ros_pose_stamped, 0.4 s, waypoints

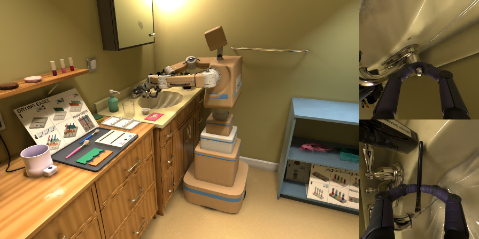R 670 -60 -8, 71 2 -70, -67 -27 -69, 3, tips 0 -10 130, 0 10 130. L 719 79 53, 82 -26 -50, 46 82 34, 0, tips 0 6 145, 0 -4 145. Base. Camera -332 1688 640, 34 -85 -41, -93 -37 -1
right_pose: {position: {x: 0.6703, y: -0.0597, z: -0.0080}, orientation: {x: -0.737, y: 0.554, z: -0.302, w: 0.242}}
right_gripper: {position: 0.0033}
right_thumb: {thumb_x: 0.0000, thumb_y: -0.0100, thumb_z: 0.1300}
right_index: {index_x: 0.0000, index_y: 0.0099, index_z: 0.1303}
left_pose: {position: {x: 0.7189, y: 0.0794, z: 0.0532}, orientation: {x: 0.300, y: 0.814, z: 0.024, w: 0.497}}
left_gripper: {position: 0.0000}
left_thumb: {thumb_x: 0.0000, thumb_y: 0.0061, thumb_z: 0.1453}
left_index: {index_x: 0.0000, index_y: -0.0037, index_z: 0.1450}
base: {forward: 0.0000, left: 0.0000, turn_left: 0.000}

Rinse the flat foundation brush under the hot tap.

right_pose: {position: {x: 0.6660, y: -0.0592, z: -0.0079}, orientation: {x: -0.737, y: 0.554, z: -0.302, w: 0.243}}
right_gripper: {position: 0.0000}
right_thumb: {thumb_x: 0.0000, thumb_y: -0.0020, thumb_z: 0.1250}
right_index: {index_x: 0.0000, index_y: -0.0031, index_z: 0.1213}
left_pose: {position: {x: 0.7169, y: 0.0754, z: 0.0555}, orientation: {x: 0.301, y: 0.812, z: 0.022, w: 0.499}}
left_thumb: {thumb_x: 0.0000, thumb_y: -0.0199, thumb_z: 0.1283}
left_index: {index_x: 0.0000, index_y: 0.0297, index_z: 0.1203}
base: {forward: 0.0001, left: -0.0002, turn_left: 0.000}
